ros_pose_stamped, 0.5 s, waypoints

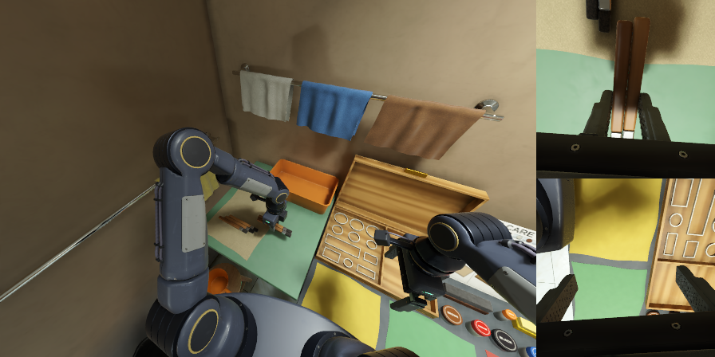R 260 -242 252, 0 1 -100, 100 -7 0, 110. L 434 95 68, 1 0 -100, 97 -26 1, 28. Base. Head 15 45. Camera 51 20 736, 68 18 -71, 26 -97 0
right_pose: {position: {x: 0.2599, y: -0.2417, z: 0.2520}, orientation: {x: -0.731, y: -0.682, z: -0.002, w: 0.002}}
right_gripper: {position: 0.1100}
left_pose: {position: {x: 0.4343, y: 0.0951, z: 0.0684}, orientation: {x: 0.794, y: 0.608, z: 0.002, w: 0.003}}
left_gripper: {position: 0.0283}
base: {forward: 0.0000, left: 0.0000, turn_left: 0.000}
head: {pan: 0.260, tilt: 0.787}

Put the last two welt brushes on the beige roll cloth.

right_pose: {position: {x: 0.2599, y: -0.2413, z: 0.2521}, orientation: {x: -0.731, y: -0.682, z: -0.002, w: 0.001}}
left_pose: {position: {x: 0.4322, y: 0.2215, z: 0.0635}, orientation: {x: 0.794, y: 0.608, z: 0.002, w: 0.001}}
left_gripper: {position: 0.0246}
base: {forward: -0.0001, left: -0.0002, turn_left: 0.000}
head: {pan: 0.263, tilt: 0.786}
